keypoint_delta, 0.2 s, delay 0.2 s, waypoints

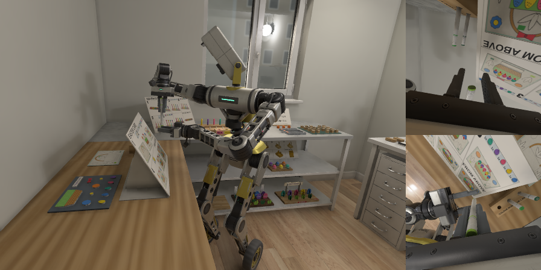R -209 215 1142, -4 99 -13, -96 0 26, 12. L -212 318 1144, -97 0 26, -26 0 -97, 34. Base. Camera 495, 1 29 96, 100 -4 0

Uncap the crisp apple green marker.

R500504500489500503513500496 L500500499500500500501500500 B500500500
